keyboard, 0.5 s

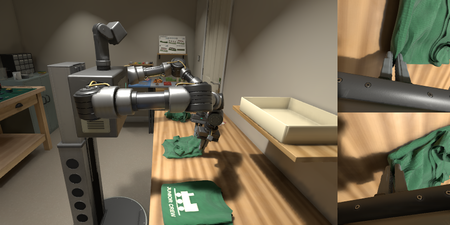R 192 517 877, -20 96 20, -98 -20 -5, 7. L 184 517 1034, -19 95 -23, -98 -20 -6, 7. Base. Camera 566, 1 34 94, 100 -2 0

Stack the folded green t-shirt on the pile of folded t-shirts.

R> a22 r63 s1 l5 x3 L> a21 r63 s1 l5 x2
